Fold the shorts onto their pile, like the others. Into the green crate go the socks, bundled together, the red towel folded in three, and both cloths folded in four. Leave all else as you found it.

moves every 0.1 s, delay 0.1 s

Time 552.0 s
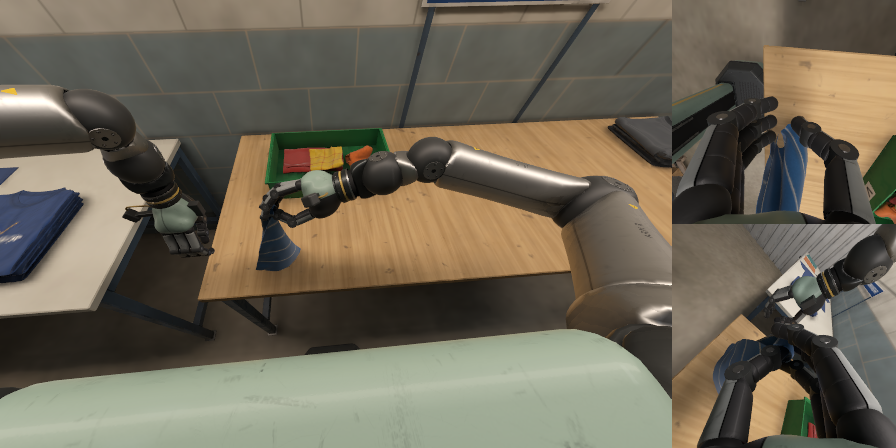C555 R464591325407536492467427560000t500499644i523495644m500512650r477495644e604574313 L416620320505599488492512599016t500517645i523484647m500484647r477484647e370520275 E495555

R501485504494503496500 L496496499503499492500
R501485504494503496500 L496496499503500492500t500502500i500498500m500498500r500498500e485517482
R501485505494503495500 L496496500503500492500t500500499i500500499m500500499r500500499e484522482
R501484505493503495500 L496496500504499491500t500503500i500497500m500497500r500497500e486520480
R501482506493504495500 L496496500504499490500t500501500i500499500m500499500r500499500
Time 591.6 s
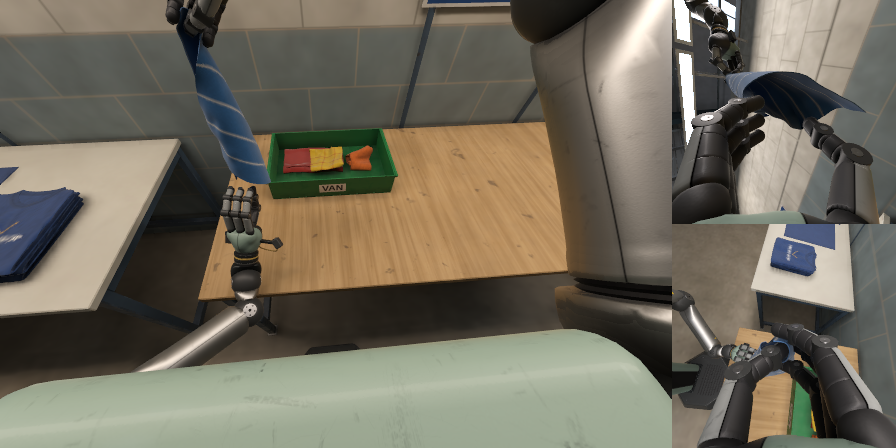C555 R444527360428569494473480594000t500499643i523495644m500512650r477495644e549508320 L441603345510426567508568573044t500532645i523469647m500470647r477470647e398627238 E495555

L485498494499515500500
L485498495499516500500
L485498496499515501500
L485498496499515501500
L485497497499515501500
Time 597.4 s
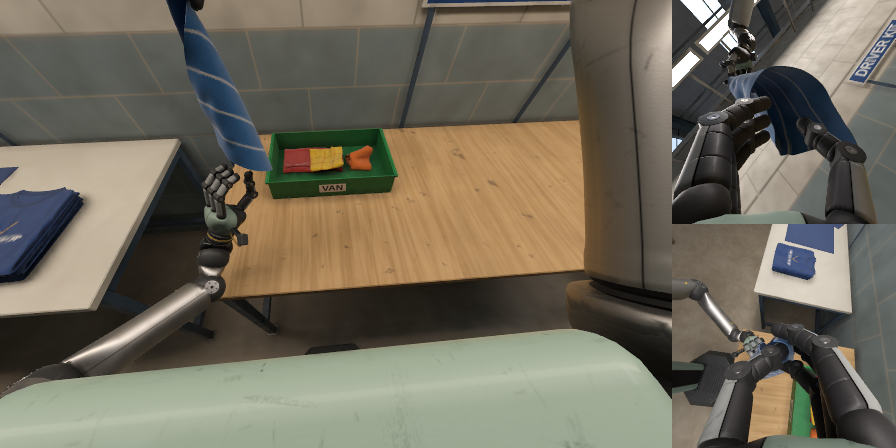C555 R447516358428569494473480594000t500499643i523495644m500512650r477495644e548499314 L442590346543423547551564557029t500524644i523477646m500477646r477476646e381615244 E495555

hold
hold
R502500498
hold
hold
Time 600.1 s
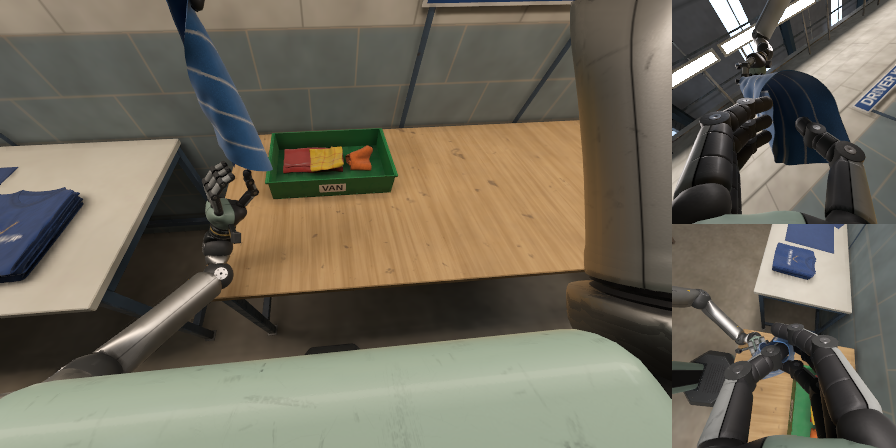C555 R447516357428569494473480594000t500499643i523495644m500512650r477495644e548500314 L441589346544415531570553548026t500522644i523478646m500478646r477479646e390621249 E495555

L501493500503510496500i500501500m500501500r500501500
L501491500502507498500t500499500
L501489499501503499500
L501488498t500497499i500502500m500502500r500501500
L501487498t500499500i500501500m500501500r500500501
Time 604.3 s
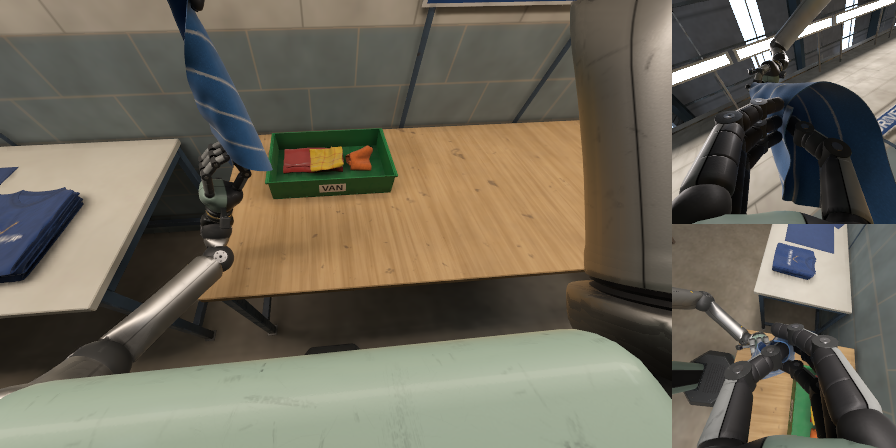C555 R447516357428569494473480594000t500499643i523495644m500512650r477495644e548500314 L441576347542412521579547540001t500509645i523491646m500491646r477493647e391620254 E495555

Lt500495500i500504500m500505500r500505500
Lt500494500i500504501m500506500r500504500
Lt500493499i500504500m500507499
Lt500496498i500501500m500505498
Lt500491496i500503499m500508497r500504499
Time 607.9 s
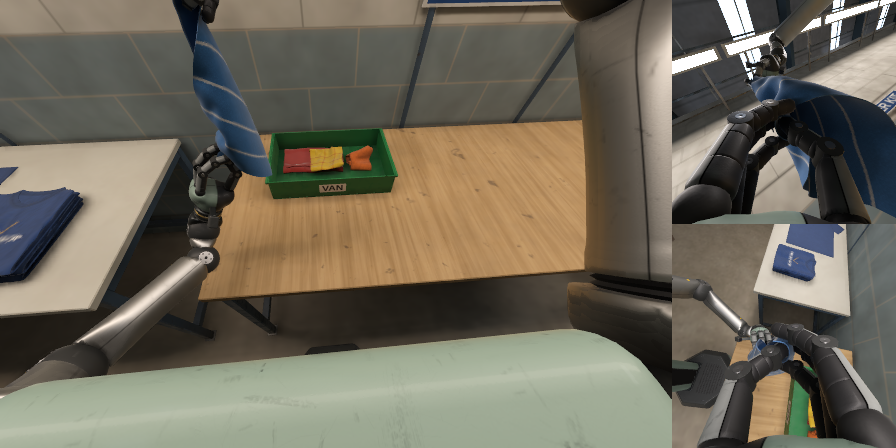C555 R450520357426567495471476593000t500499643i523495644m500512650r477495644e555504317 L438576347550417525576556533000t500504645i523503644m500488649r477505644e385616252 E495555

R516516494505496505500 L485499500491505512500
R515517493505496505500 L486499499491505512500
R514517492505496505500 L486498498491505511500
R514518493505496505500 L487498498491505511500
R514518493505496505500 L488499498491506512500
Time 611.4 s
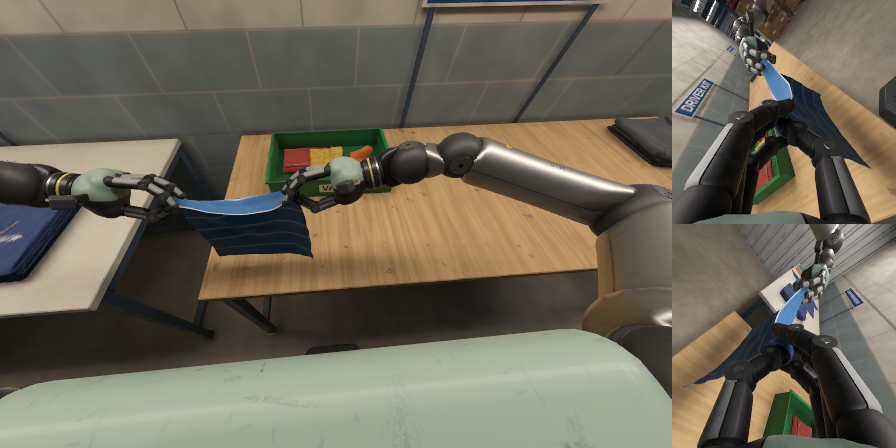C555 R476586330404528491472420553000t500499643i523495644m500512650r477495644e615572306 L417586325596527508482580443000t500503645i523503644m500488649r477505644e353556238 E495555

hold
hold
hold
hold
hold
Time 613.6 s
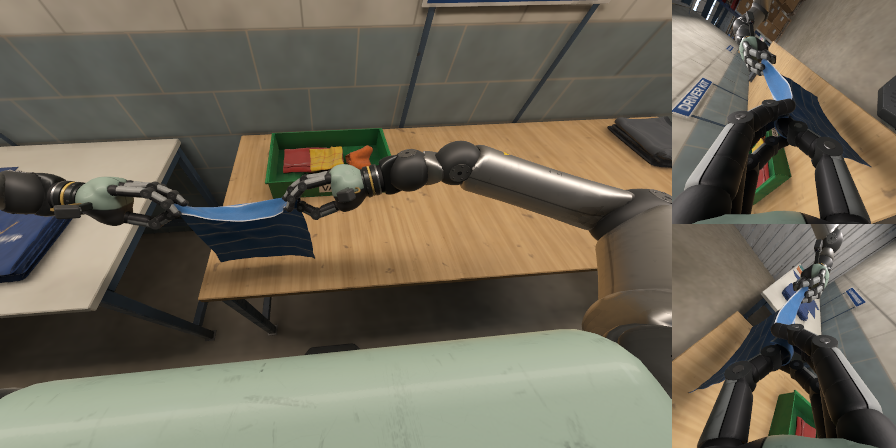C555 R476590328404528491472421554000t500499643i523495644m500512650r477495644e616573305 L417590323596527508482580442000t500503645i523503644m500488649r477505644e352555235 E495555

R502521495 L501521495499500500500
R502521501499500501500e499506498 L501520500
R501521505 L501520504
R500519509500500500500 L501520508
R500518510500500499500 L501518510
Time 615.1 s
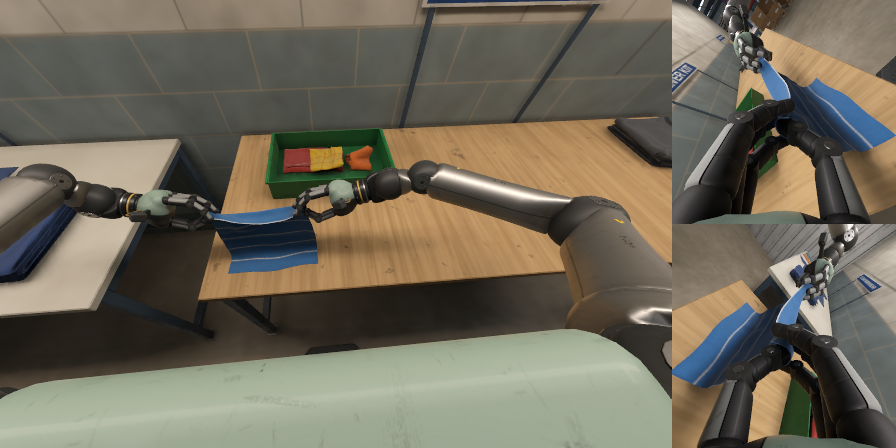C555 R475618346406532492469422555000t500499643i523495644m500512650r477495644e607582309 L415618341595531508479578441000t500503645i523503644m500488649r477505644e359571260 E495555

R500513515500500499500 L500514515e511499523
R500514515501500498500 L500514514500500502500e510497523
R499514515 L500513515e512495523
R499514515501500498500 L500513515500500502500
R500513516501500498500 L500513515501500503500
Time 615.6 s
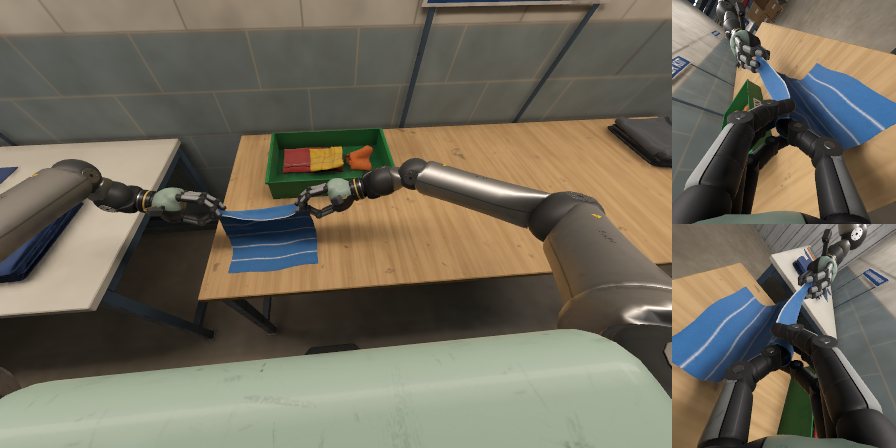C555 R474626355406534492467423555000t500499643i523495644m500512650r477495644e601583312 L415626350594534508477577441000t500503645i523503644m500488649r477505644e364570272 E495555

R500512516501500498500 L500513516501500503500
R500513516501500498500e485497510 L500513516501500503500
R499514515502500497500 L500513516501500503500
R500514514503500496500 L500514513502500504500
R500513508503499496500 L501513508503501505500
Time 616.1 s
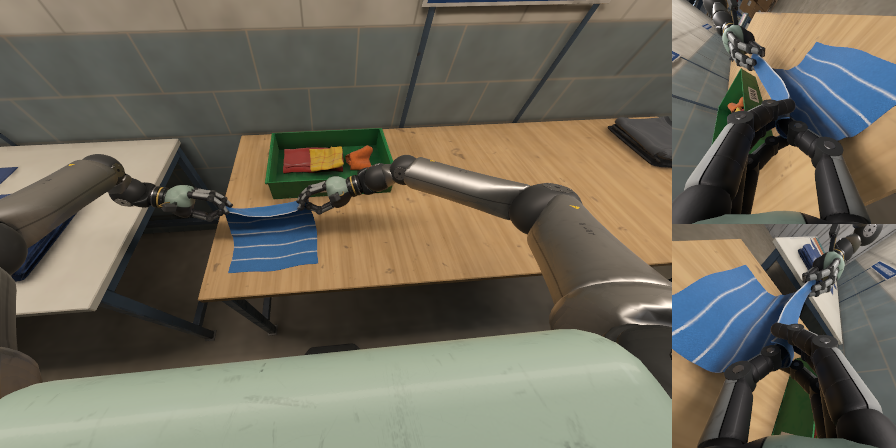C555 R473634364408539492463423552000t500499643i523495644m500512650r477495644e594582316 L414634359592538508473577442000t500503645i523503644m500488649r477505644e372569285 E495555

R501510495506498495500 L502510495504502506500
R502506484508497494500 L503506483506503508500
R503505479508497493500 L503505477507504508500
R502506477506496493500 L503505476506504508500
R502507478505496493500 L503507478504503508500
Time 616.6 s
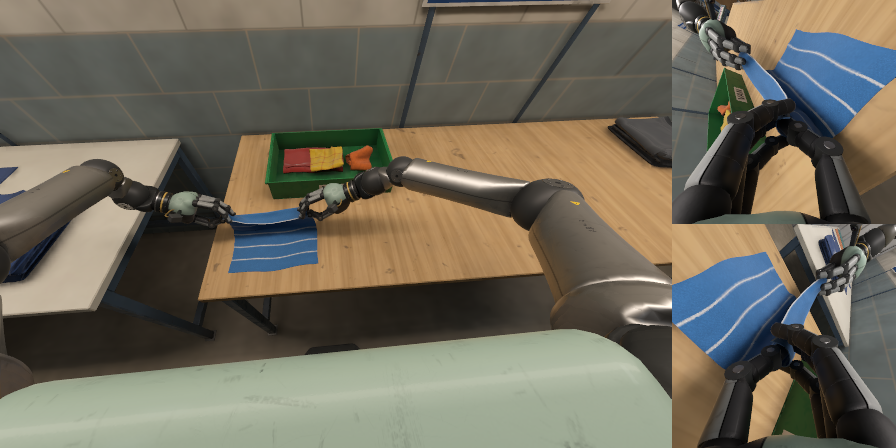C555 R474640359413549493452422541000t500499643i523495644m500512650r477495644e593581318 L415640354587549507460578452000t500502645i523503644m500488649r477505644e369570280 E495555

R503508479505497493500 L503508480504503508500
R503509480505497493500 L504508480504503507500
R502509480505497493500 L503508479504503507500
R502509480505497494500e499496502 L503508479504503507500
R502510480504497494500e499495502 L503510480503503507500
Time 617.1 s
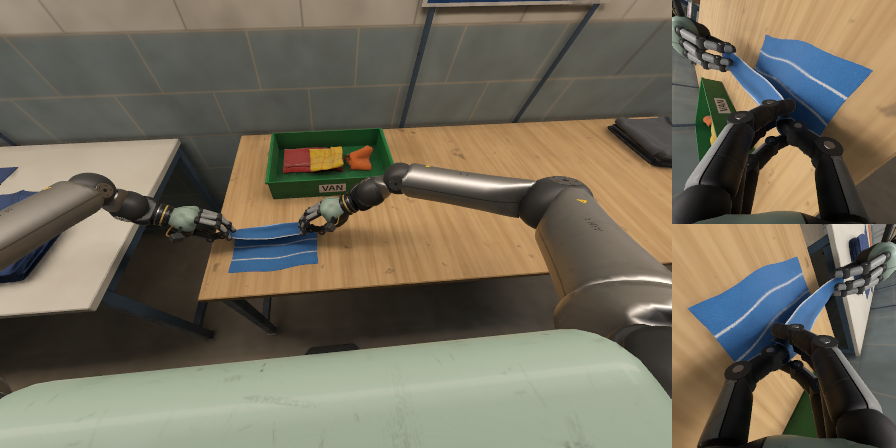C555 R475645348421561493440426531000t500499643i523495644m500512650r477495644e595579317 L416645343579560507447575460000t500502645i523503644m500488649r477505644e362570268 E495555

R502511481504497494500 L503511481503503507500
R502511482504497494500 L503511482503503506500
R502508486503497495500 L502507486502502505500
R501504491502498497500 L501504491501502503500
R501502496 L501502495501501502500
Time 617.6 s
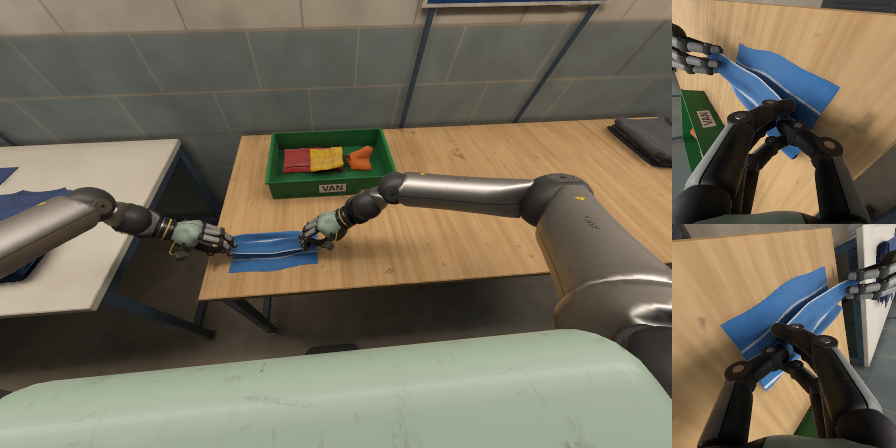C555 R475651340428569493432431523000t500499643i523495644m500512650r477495644e595578318 L416651335573568506437570466000t500502645i523503644m500488649r477505644e359569260 E495555

hold
hold
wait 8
R501500498 L501499497
R501501497501500499500 L502500495500500501500
R502502496501500498500 L502502492500500502500
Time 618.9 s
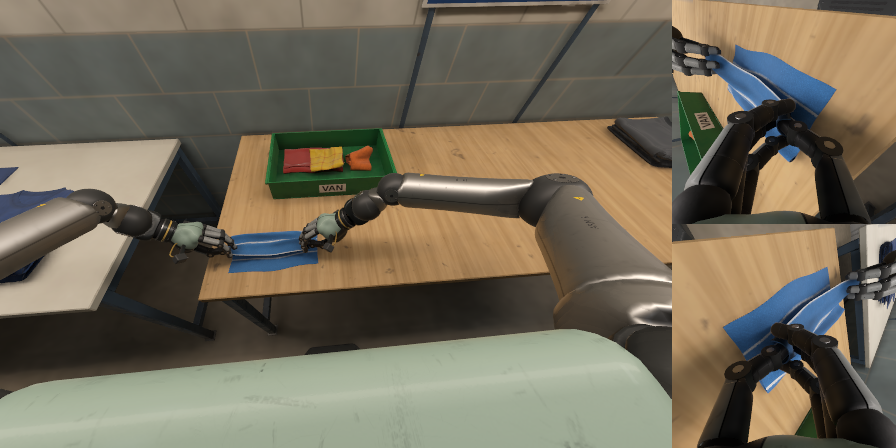C555 R475652339428569493431431522000t500499643i523495644m500512650r477495644e595578318 L416651334572569506436569467000t500502645i523503644m500488649r477505644e358569259 E495555

R502503495500500498500 L502503490500500503500
R502506494500500497500 L501505490500500503500
R503507494500500496500 L502506491500500503500
R503508496500500496500 L502508492500500504500
R503509497501500496500 L501508494500500504500
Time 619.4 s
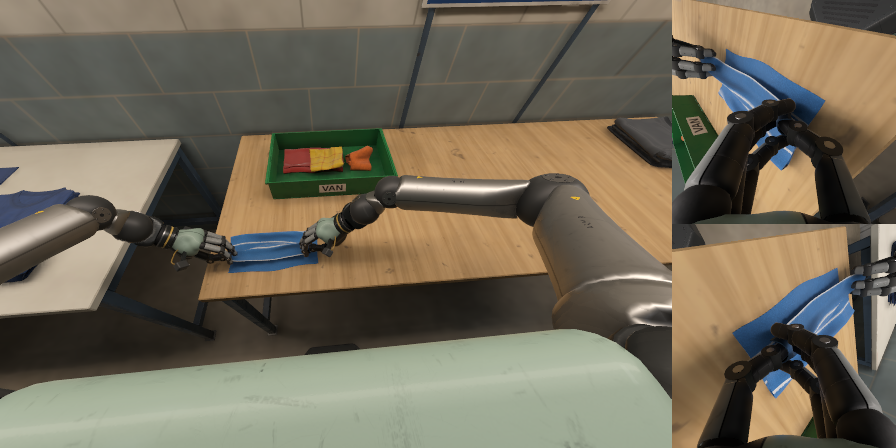C555 R476654337432573494428435522000t500499643i523495644m500512650r477495644e593578319 L417654329568573506433566467000t500502645i523503644m500488649r477505644e357568256 E495555

R503509499501499497500 L501508498500501503500
R502507501501499498500 L501507501500501503500
R501505503 L501505503
R501502503501500499500 L501502503501501501500
R501500501
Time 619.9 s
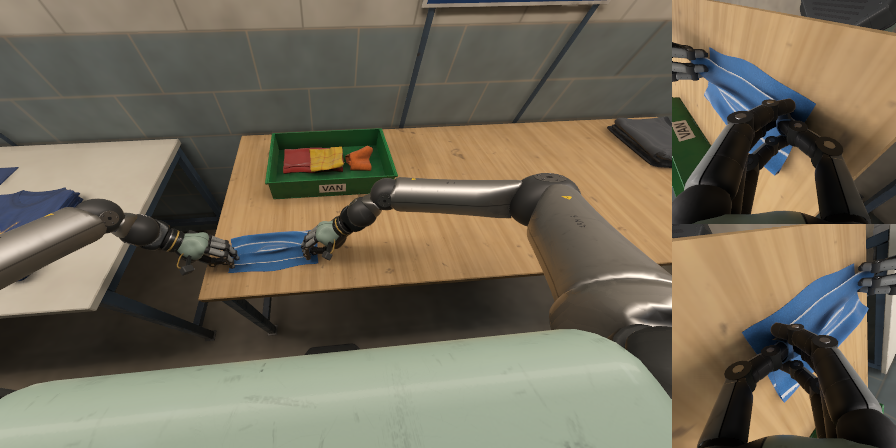C555 R477659337436576494424438520000t500499643i523495644m500512650r477495644e591579319 L417659329564576505429562467000t500502645i523503644m500488649r477505644e358570258 E495555

hold
hold
hold
hold
R501498500502497501500 L501498499502502500500
R501497499504495501500 L501496499504504500500
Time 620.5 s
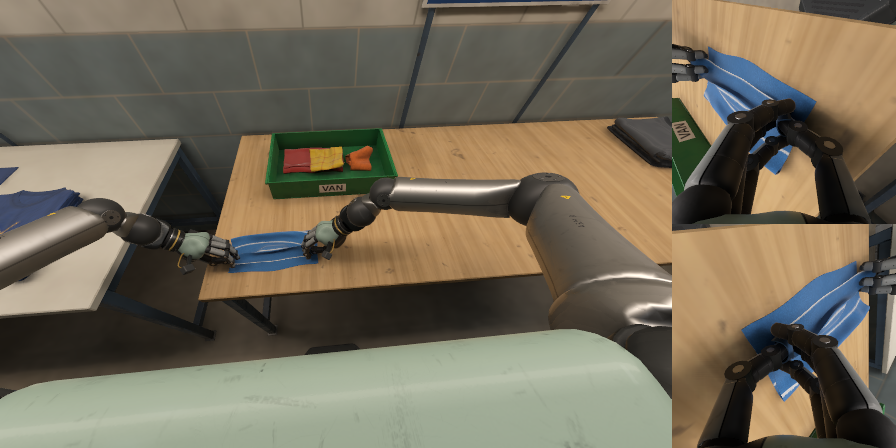C555 R477659337436577494424438520000t500499643i523495644m500512650r477495644e591579319 L417659329564576505429562468000t500502645i523503644m500488649r477505644e358570258 E495555

R501495499506493501500 L501495499506507500500
R501495498508490502500 L500494499508510500500
R502495498509489502500 L500494498509511499500
R502495498509489502500e501493502 L501495498510511499500
R501495497510489502500e501493502 L501496497510511500500
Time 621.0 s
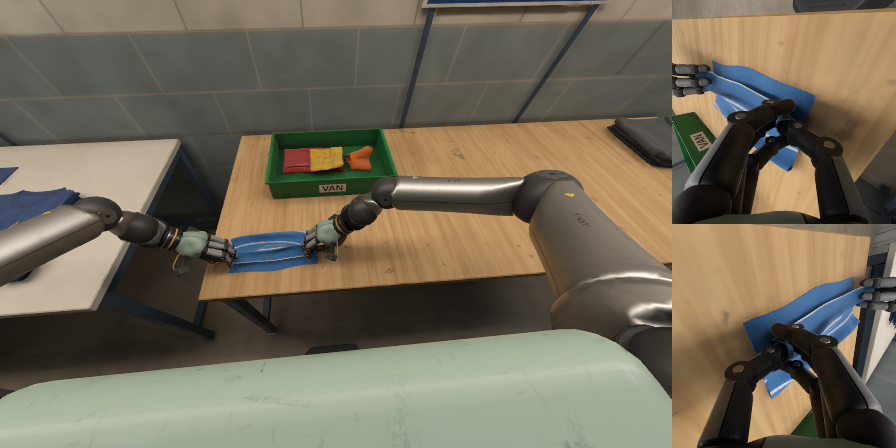C555 R477657337435576494424435501000t500499643i523495644m500512650r477495644e592577320 L417657329566575505426566487000t500502645i523503644m500488649r477505644e358569257 E495555

R501496496510489502500e501495501 L501497497509511500500
R501497497509489502500e500497501 L501497497509511500500
R502498498509490502500 L501498497510511500500
R502499497509490502500 L501499497510511500500
R502499495509489501500 L501499496509510500500
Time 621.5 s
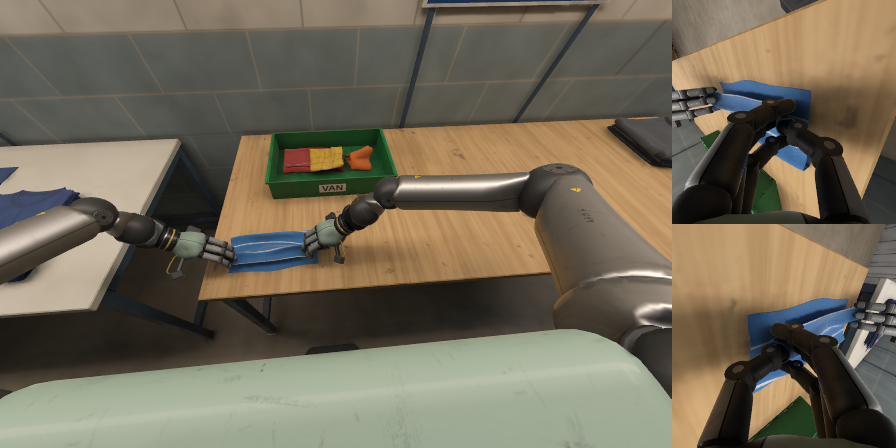C555 R477656336434575494429435474000t500499643i523495644m500512650r477495644e593574320 L417655328567574505426566515000t500502645i523503644m500488649r477505644e357568256 E495555

R502500495509489501500 L501499495509510501500
R502500494510489501500 L501499494510511501500
R503500494510490501500 L501499494510511501500
R502500495509490501500 L501500494509510501500
R502502495509490500500 L501502495508510502500
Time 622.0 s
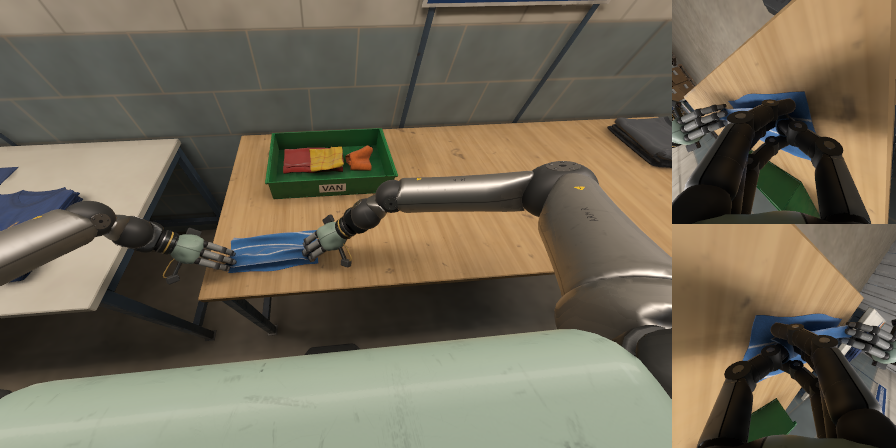C555 R478656334433574494438441449000t500499643i523495644m500512650r477495644e594573320 L417656326567574505431560541000t500502645i523503644m500488649r477505644e356567254 E495555

R501504496508491498500 L501504496508509503500
R501504497505494498500e492495505 L501504497505506503500
R501503498503497498500 L500503498502503502500
L501501499501501501500
R501500499
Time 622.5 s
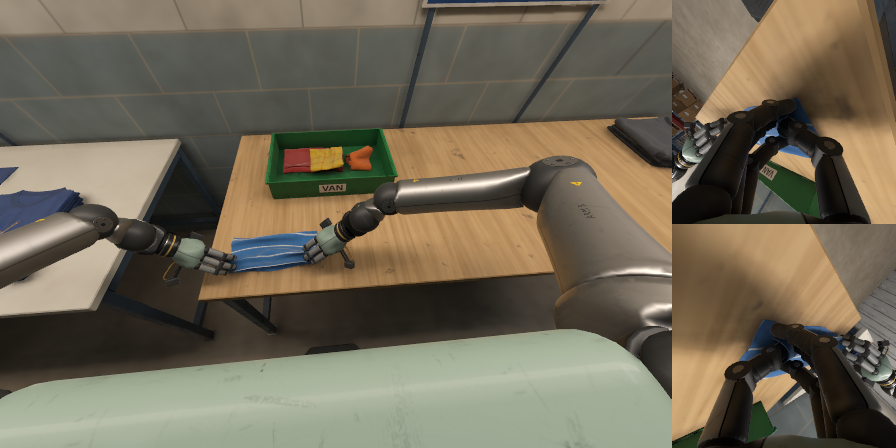C555 R478658332436577494445449434000t500499643i523495644m500512650r477495644e592571321 L417658324565576505435551556000t500502645i523503644m500488649r477505644e357567254 E495555

hold
hold
Rt500505497i500501500m500485494r500502501 Lt500492496i500498501m500513495r500498501
Rt500497500i500509502m500492495r500509502 Lt500501498i500492501m500507496r500491501
Rt500488501i500517502m500500496r500517502 Lt500511500i500485502m500500497r500483502
Rt500485502i500517502m500503497r500517502 Lt500514500i500485502m500498497r500482502
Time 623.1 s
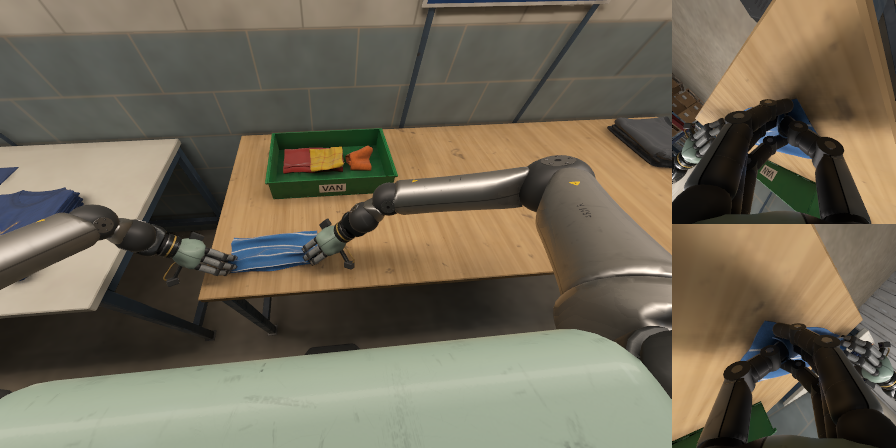C555 R478658332436577494445449434000t500498643i523500645m500513650r477500645e592571322 L417658324564576505435551556000t500504644i523499645m500487649r477501645e356567254 E495555

Rt500485502i500512501m500503497 Lt500514501i500487502m500497498
Rt500491501m500503499 Lt500508501i500494501
Rt500497500m500501500 Lt500503500
hold
R502499500499502499500t500499500i500501500m500501500r500502500 L500499500498498501500t500501500i500499500m500499501r500499500
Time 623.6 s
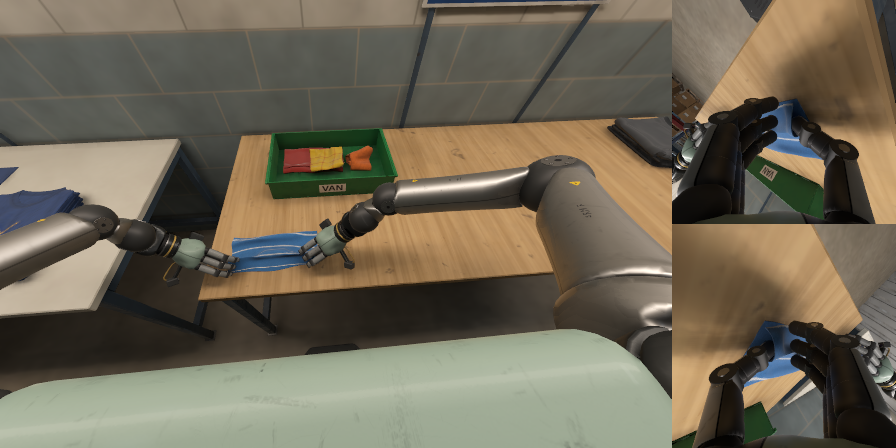C555 R478658332436577494445449434015t500483645i523515646m500515646r477514647e592571322 L417658324564576505435551556014t500517645i523485647m500485646r477485647e356567254 E495555

R504499501495506497500t500499500i500501500m500501500 L498498501495493503500r500499500
R506498503492510495500t500498500i500502500m500502500r500502500 L495498502492490504500t500502500i500498500m500498500r500498500
R509498504492512493500t500499500 L492498501491488505500t500501500i500499500
R512498504492513492500t500498500i500502500m500502500r500502500 L490497502491487507500t500502500i500498500m500498500r500498500
R514497503493512491500 L487497500491488508500
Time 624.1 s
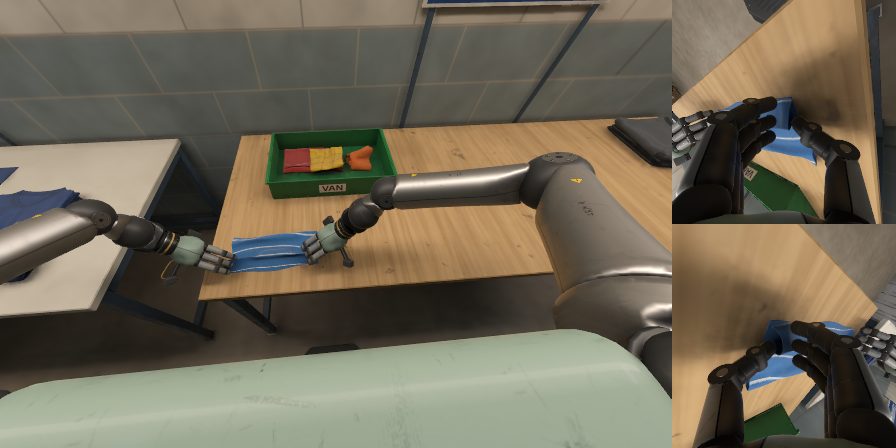C555 R481658334442582495431448450018t500482645i523516647m500517646r477517647e591570322 L414658325558581505424552538017t500518645i523483647m500483646r477483647e356566255 E495555

R515495502494512490500t500497500i500503500m500503500r500503500 L487495500492489509500t500503500i500497500m500497500r500497500
R515493501494512490500 L487492499492488509500
R512489500494512490500t500497500i500503500m500503500r500503500 L489488499493488509500t500503500i500497500m500497500r500497500
R509485500495511489500t500496500i500504500m500504500r500504500 L492484499494489510500t500504500i500497500m500497500r500496500
R505481500497510489500t500497500m500503500 L496481499495491511500t500503500r500497500
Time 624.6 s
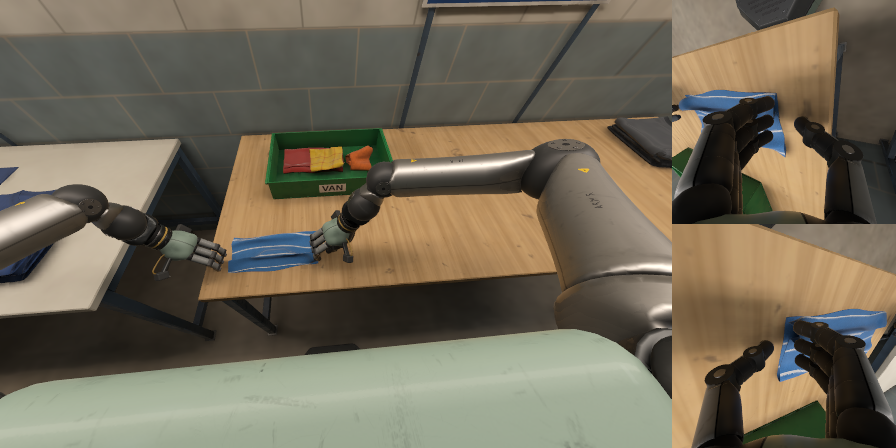C555 R488654335457590496413458473025t500478645i523520647m500520646r477520647e589565324 L406654325543590504410543512024t500522645i523480647m500480647r477480647e356564255 E495555

R503481499498509489500t500496500i500504500m500504500r500504500 L500481499496491510500t500504500i500496500m500496500r500496500
R501485499498506492500i500503500 L502485499497493508500
R500492499499503496500 L501492499
Re495495502
Rt500499500 Lt500501500
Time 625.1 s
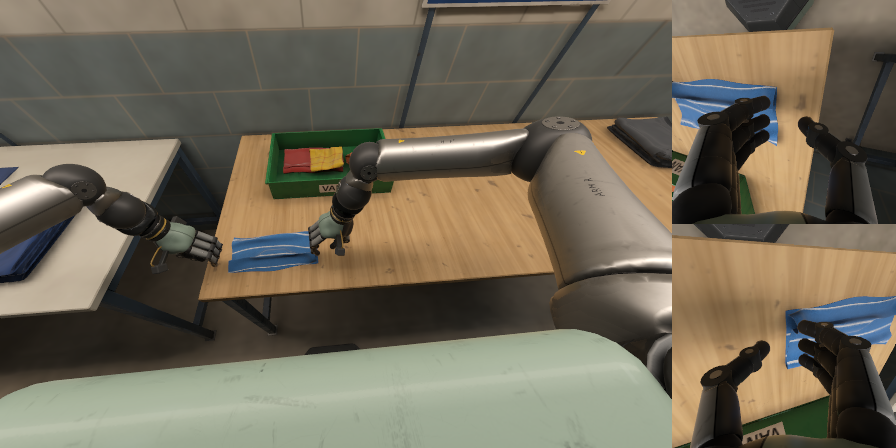C555 R489647335469595497406469485033t500474645i523525647m500525647r477525647e582558327 L405647325531595503405531499033t500526645i523475647m500476647r477475647e356562257 E495555

hold
hold
hold
R500500500500497500500 L503499500500503501500
R498500500501493499500t500499500i500501500m500501500r500501500 L505500501500507501500t500501500i500499500m500499500r500499500
R496500501502489498500 L507500502501512502500
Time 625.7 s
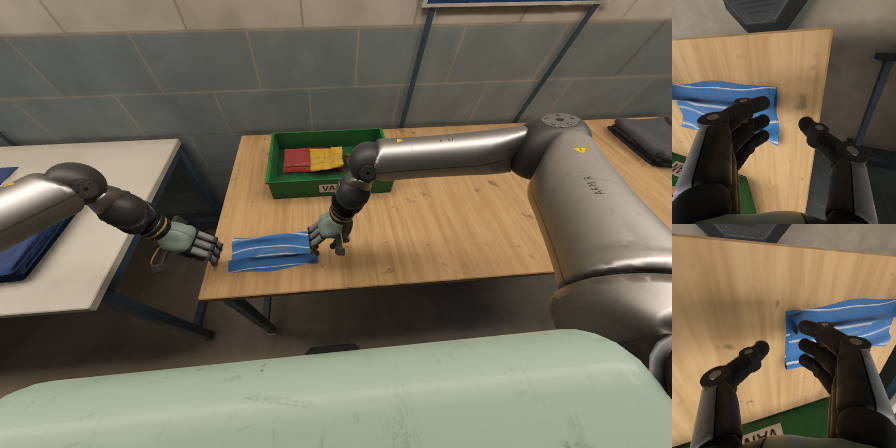C555 R489648335470595496406470482034t500473645i523525647m500525647r477525647e581557328 L406647326530595502405530502033t500527645i523475647m500475647r477475647e357562258 E495555

R494500502503485498500t500499500i500502500m500502500r500502500 L508500503502515502500m500499500r500499500
R493500501503483498500t500499500 L509500503502516503500t500501500i500499500m500498500r500499500
R493500501502484498500t500499500 L509500502502516503500t500501500e506497516
R493500501502484498500t500498500i500501500m500501500r500501500 L509500502503517503500t500502500i500498500r500498500e506492517
R493500502503483498500i500501500m500501500r500501500 L509499503503517503500t500501500r500499500e507492519
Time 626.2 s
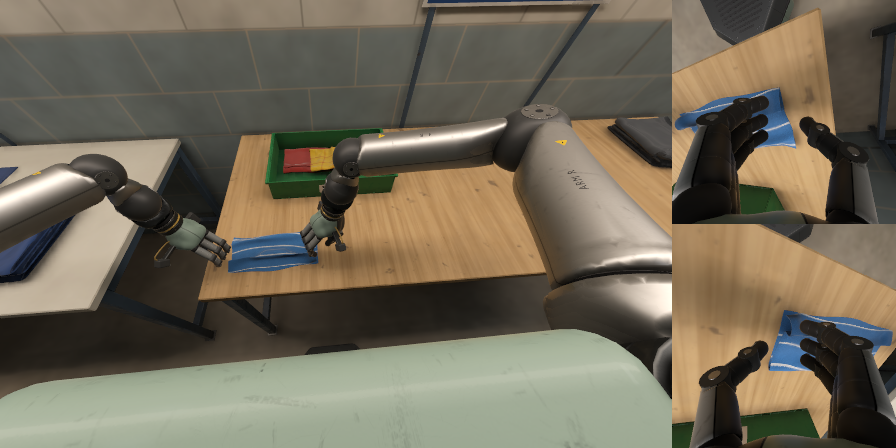C555 R485648336475597493414474455037t500472645i523527647m500527647r477527647e573555330 L410648327526597497408526530037t500528645i523474647m500473647r477474647e359562265 E495555

R494500502503483497500i500501500m500501500r500501500 L509500503502516503500t500502500m500499500r500498500e507492517
R494500501503484497500t500499500i500501500m500501500r500501500 L509500503502516503500t500501500e508493518
R493500501503484498500t500499500i500501500m500501500r500501500 L509499503502516503500t500502500i500499500m500498500e509491519
R493500501503484498500t500499500i500501500m500501500r500501500 L509500503502516503500t500501500m500499500e509488518
R493500501502484498500t500498500i500502500m500502500r500502500 L509500503502517503500t500502500i500498500m500498500r500499500e510489518
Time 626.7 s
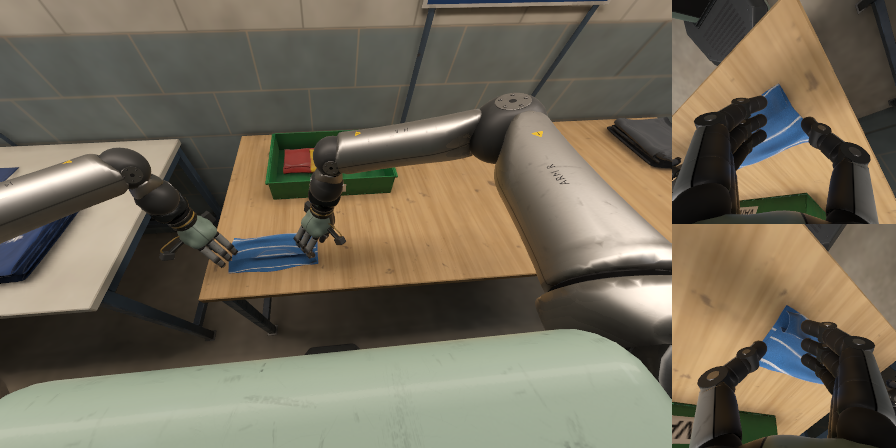C555 R481649337482598491432481429040t500470645i523528647m500528647r477528647e563551331 L414649329519598494421519558040t500530645i523472647m500472647r477472647e363558273 E495555

R493500501502484497500i500501500 L509500502502517503500t500501500m500499500e509491516
R493500501503484498500i500502500 L509500502503516503500t500502500m500499500r500498500e508493516
R493501500503483498500t500499500m500501500r500501500 L509500502502516503500t500501500e509498515
R493498502503484498500t500499500m500501500r500501500 L509498503502516502500t500502500i500499500m500498500e509492515
R494501500502484497500t500498500i500501500m500501500r500501500 L509500502502517503500t500501500m500499500e510490516
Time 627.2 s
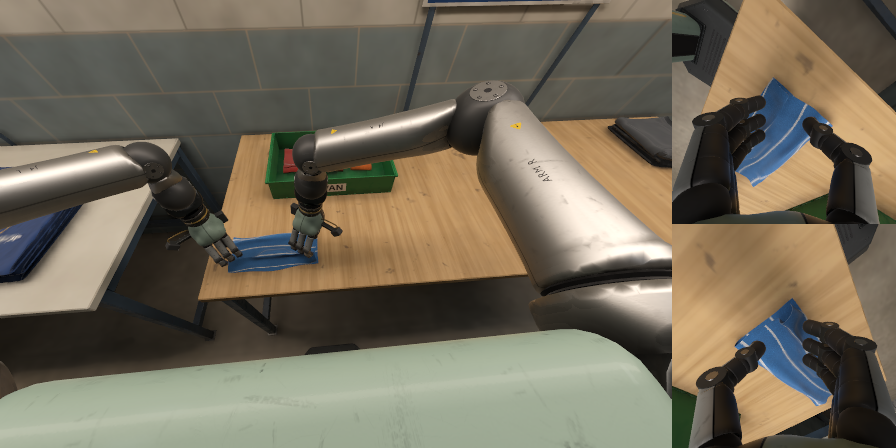C555 R476649338489599491457488411043t500469645i523530647m500530647r477530647e552547331 L419649331512599493442513581043t500531645i523471647m500471647r477470647e367552281 E495555

R493500501503484497500i500501500m500502500r500502500 L509500503503517503500t500502500i500498500m500498500r500499500e510492514
R493501501503483497500 L510501503502516503500t500501500m500499500
R493500501503483498500t500498500i500502500 L509500503502516503500t500502500m500498500r500498500
R493500501503484498500m500501500r500501500 L509499503502516503500t500501500m500499500
R493500501503484498500m500501500r500501500 L509499502502516503500t500502500i500498500m500498500
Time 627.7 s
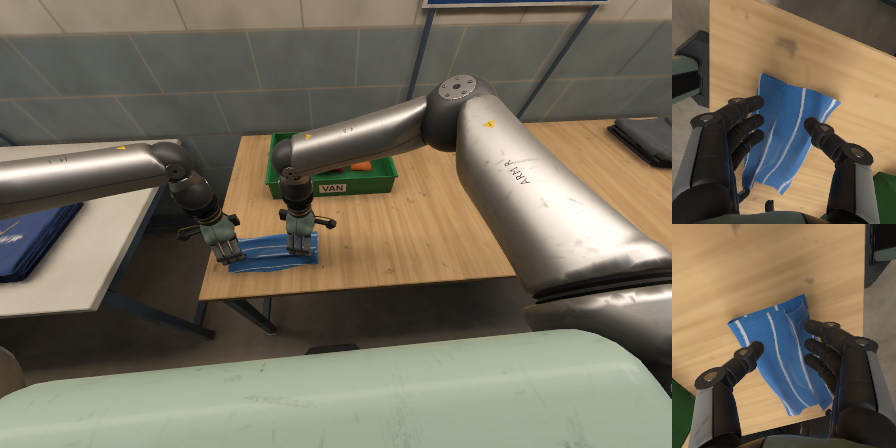C555 R472651339497600494487494401047t500467645i523532647m500531647r477531647e541545329 L423650333505600494470507595047t500533645i523469647m500468647r477469647e372550288 E495555

R494500501502485498500m500501500 L508500502502516503500t500501500m500499500
R496500500502488498500 L507500501502512502500
R497499500502493499500 L505500500501507501500
R499499499501497500500
R501499499500499500500 L501499499500501500500
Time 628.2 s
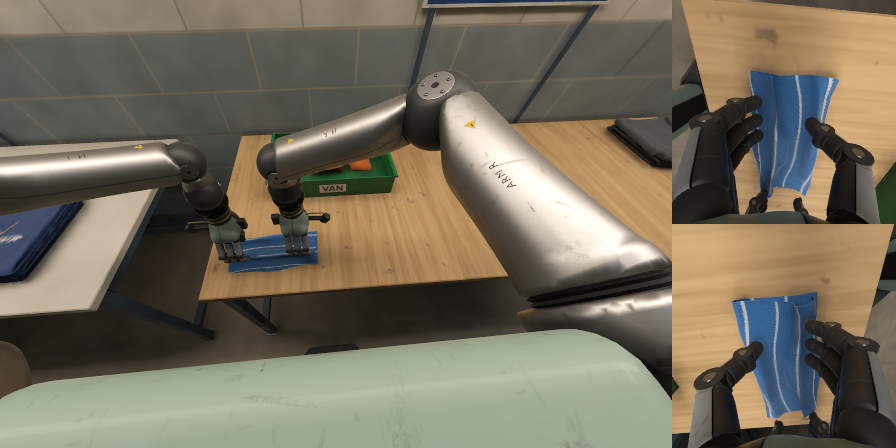C555 R469651339501600498508498400049t500466645i523532647m500532647r477532647e533543327 L426650334500600497491503600049t500534645i523467647m500468647r477468647e376549292 E495555

hold
hold
R501502498t500498500i500502500m500502500r500502500 L501502498t500501500m500499500r500498500
R502506497 L500506496
R503512496t500497500i500502500m500502500r500502500 L500511495t500503500i500498500m500498500r500497500
R503516495t500498500r500502500 L501515494m500498500
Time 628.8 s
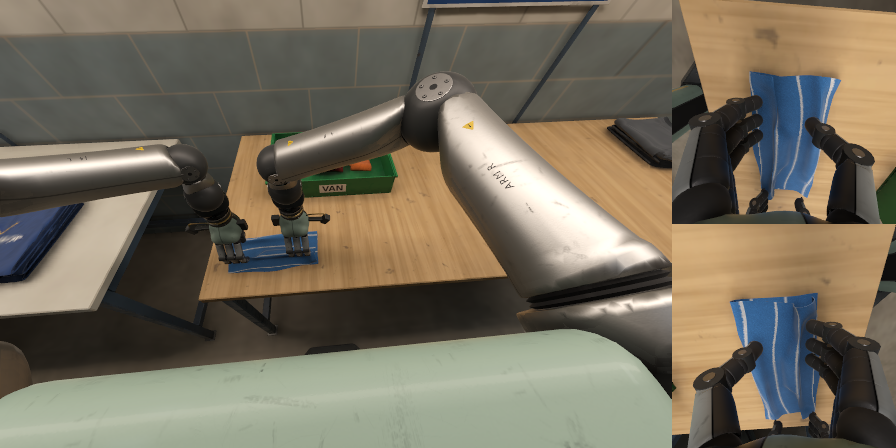C555 R469652339501600497508497400051t500465645i523533647m500533647r477533647e533544327 L426652334500600497492503600049t500534645i523467647m500467647r477467647e376550292 E495555

R502518497i500501500m500501500 L501517496t500502500
R501517499e494508499 L500517498
R501513499e495507499 L501513499e503503502
R500506499t500498500i500502500m500502500r500501500 L501507499t500501500i500498500m500498500r500499500e503502503
R501502499t500497500i500503500m500503500r500502500 L501502501t500503500i500497500m500497500r500498500e503501503
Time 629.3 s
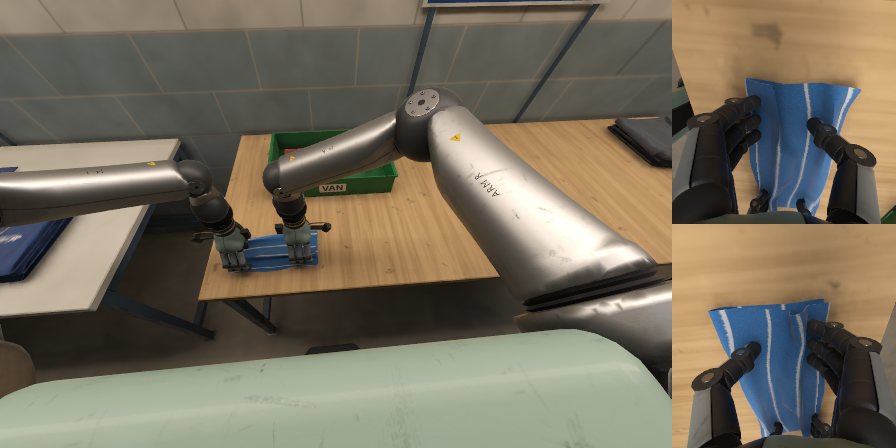C555 R470661338501600497508497400053t500464645i523534647m500534647r477535647e531548327 L426660332500600496492504600053t500536645i523466647m500466647r477465647e376553292 E495555

R501501501t500499500i500502500m500502500 Lt500502500i500499500m500499500r500499500
R501501502t500496500i500504500m500504500r500505500 L501501501501500500500t500506500i500496500m500496500r500496500
R501500502t500498500i500502500m500502500r500503500 L500501502t500504501i500499500m500499500r500499500
R501500502t500494500i500505500m500505500r500506500 L500500502t500508501i500495500m500496500r500495500
R501500502t500497500i500502500m500503500r500503500 L501500502t500505501i500498500m500498500r500498500
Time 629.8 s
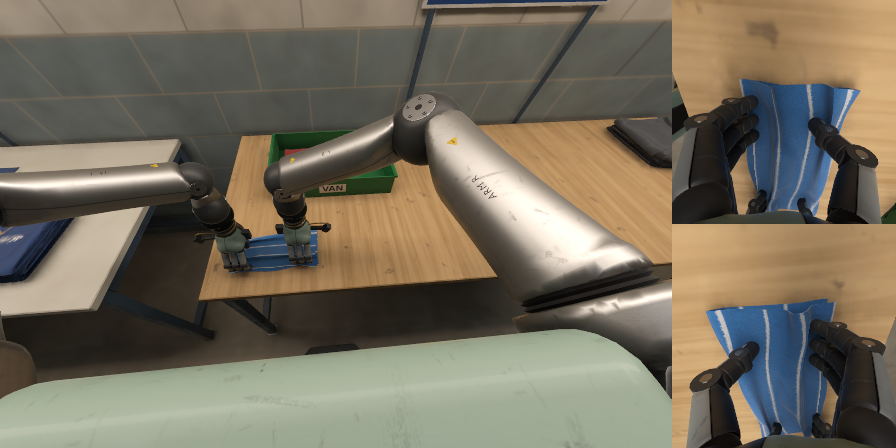C555 R470662339501600497508497400059t500461645i523538647m500538646r477538646e531549328 L425661334500600498492502600058t500538645i523462647m500462647r477462647e376554293 E495555

R501500502501500500500t500493500i500505500m500506500r500506500 L501501502t500509500i500494500m500495500r500494500
R501500501t500495500i500503500m500503500r500504500 L501501501t500507499i500497499m500498500r500497499
R501500501t500492500i500506500m500506500r500507500 L501501501t500510499i500494499m500496500r500494499
R500500502t500497500m500504500r500505500 L501500502
R501500502t500496500i500507500m500507500r500508500 L500500502t500509500i500492500m500494500r500493500
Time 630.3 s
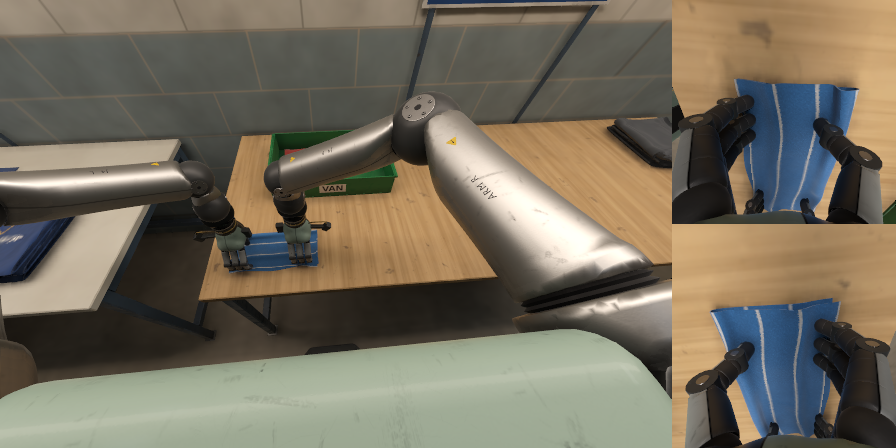C555 R470662340501600498508498400071t500455645i523543647m500543646r477544646e531549327 L425661335500600498492502600069t500545645i523458646m500459647r477457646e377554293 E495555

R501500501r500506500 L500500501i500497500r500497500
R501500501t500493500i500508500m500508500r500508500 L501500501t500508500i500497501m500492500r500497501
R500500501t500494500i500505500m500505500r500505500 L501500502i500500501r500499501
R501500502t500491500i500505500m500507500r500507500 L501500502t500508499i500497500m500490499r500496500
R501500502t500490500i500502500m500506500r500506500 L501500502t500509499i500495500m500491499r500495500
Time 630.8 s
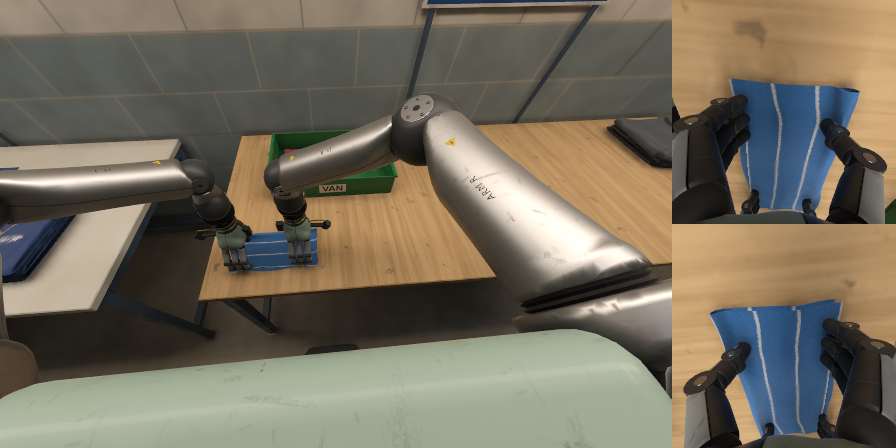C555 R469662342501600498508498400084t500451645i523552647m500552647r477552646e530549327 L425662336500600498491502600084t500553645i523451647m500451647r477452647e378554294 E495555

Rt500491499i500499500m500501500 Li500494500m500496500r500494500
Rt500493499m500497500r500502500 Lm500501501r500497500
Rt500501500i500501500m500499500 Lt500503500m500504501r500499500
Rt500509500i500499500m500499500r500497500 Lt500501500r500501500
R501498499t500515501i500496501m500497501r500494501 L500498499t500497501m500500499
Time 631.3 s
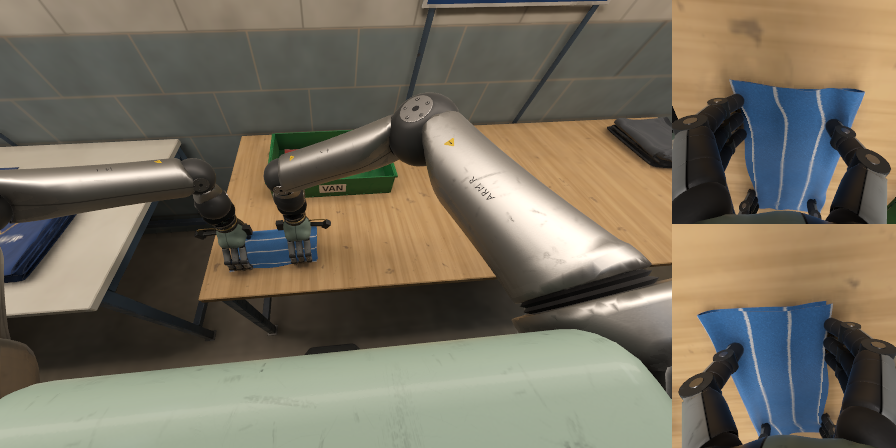C555 R469662342501600498508498400094t500442644i523553647m500554647r477558647e530549327 L425662337500600498492502600096t500559644i523447647m500445647r477447647e378554294 E495555

R501492499t500515501i500495501m500495501r500493501 L500491499t500490501i500502500m500501500r500503500
R502484499t500511500i500496500 L501484499500501500500t500486501i500505500m500503500r500505500
R506477498 L503479499501506500500t500485500i500506500m500505500r500505500
R512476498501500500500t500489499i500503499m500502499r500501499 L505479500501512500500t500492500i500504500m500503500r500503500
R521478497t500488500 L508482501500515501500t500505500i500499500m500499500r500498500
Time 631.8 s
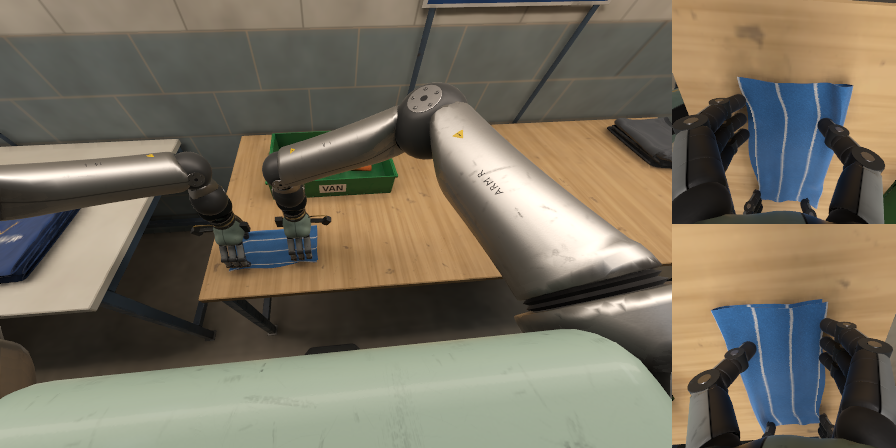C555 R470656342501600498508498400074t500458645i523548647m500550648r477551648e533545327 L426656337500600499495502600081t500548645i523450647m500449647r477451647e377551293 E495555

R526484497 L510487501500515501500i500499500m500499500r500498500
R518491498t500495500i500502500 L507493501500510500500t500505500m500501500r500499500
R506497498500500500500 Lm500501500
hold
hold
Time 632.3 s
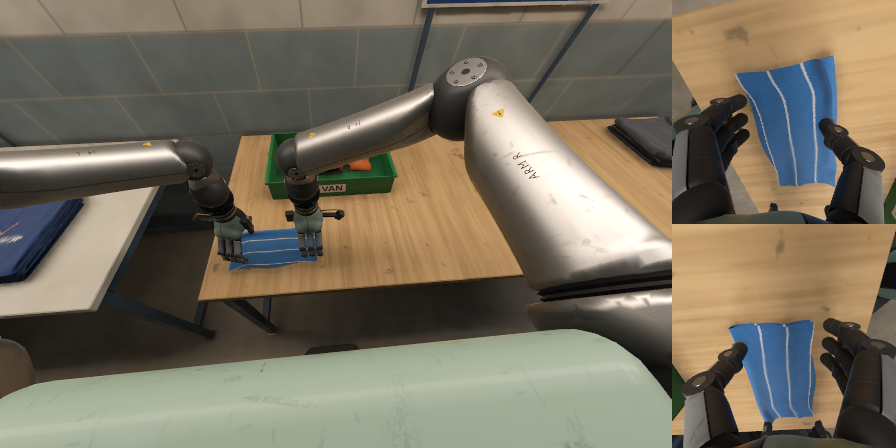C555 R478649341500600499508499400088t500447645i523552647m500552647r477552647e541540329 L428650337500600499516501599083t500551645i523450647m500450647r477450647e377548294 E495555

hold
hold
R507498498 L503499499500503500500
R514496496 L505498500500507500500t500499500i500501500m500501500r500501500
R522493495 L507498501500512500500t500497500m500502500
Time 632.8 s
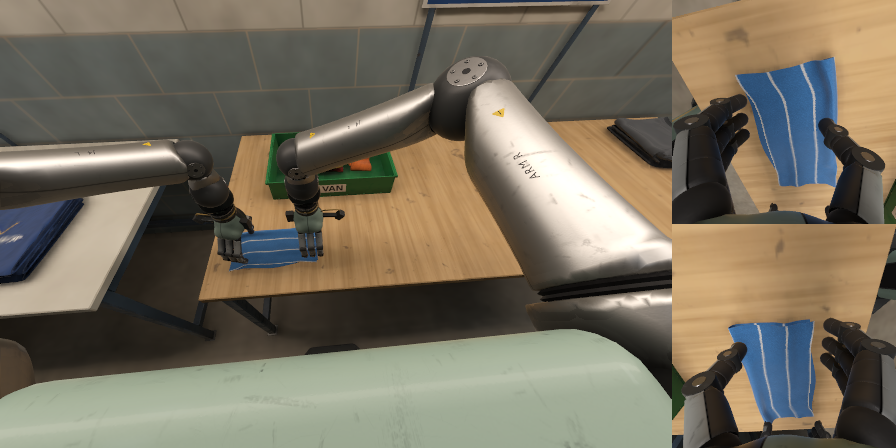C555 R479649341501600499508499400089t500446645i523552647m500552647r477552647e543539329 L428651337500600499517501599083t500551645i523450647m500450647r477450647e378548294 E495555

R529491494 L509498501500516500500t500499500m500501500
R531491493 L510498501500518501500t500499500m500501500r500501500
R531492492 L510498501500518501500t500496500i500502500m500503500r500503500
R532491493 L510498501500518500500t500499500m500502500
R532491493 L510498501500518500500t500498500
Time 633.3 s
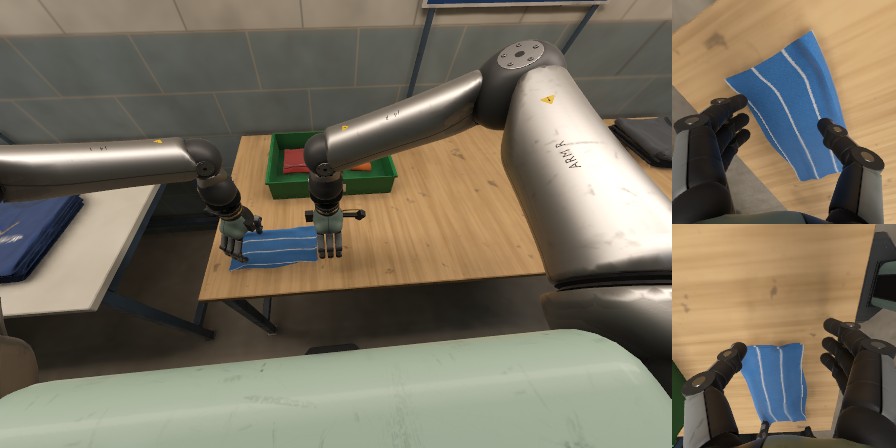C555 R493645339500600500508500400089t500446645i523552647m500552647r477552647e557535330 L432650338499600499545502589079t500549645i523451647m500452647r477452647e381547297 E495555

R530491493 L509498501500517500500t500501500m500501500
R531491493e528490494 L510498501500518500500t500502500i500499500
R531492493e528490493 L510498501500518500500t500498500i500502500m500502500r500502500
R531491493 L510498501500518500500t500499500i500501500r500501500
R531491492 L510498501500517500500t500497500i500504500m500503500r500503500
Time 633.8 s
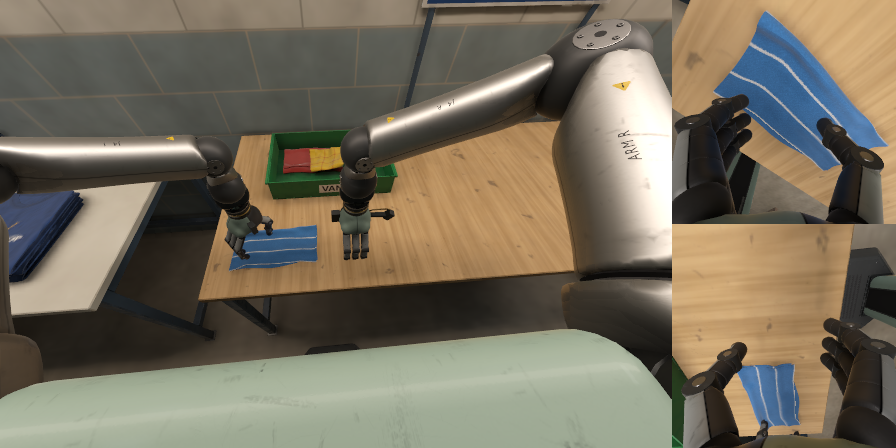C555 R510640336500600500508500400089t500446645i523552647m500552647r477552647e573530327 L437649339499600499572502569077t500548645i523453647m500454647r477454647e385546301 E495555

R530492493500500500500 L509499500500517500500i500501500m500502500r500502500e511495507
R530492493 L509499500500517500500t500500499r500501500
R531491493 L509498501500518500500t500497500i500503500m500503500r500503500
R531491493 L509498501500518500500t500499500i500501500m500502500r500501500
R530491493e527494485 L509498501500517500500t500495500i500504500m500504500r500504500
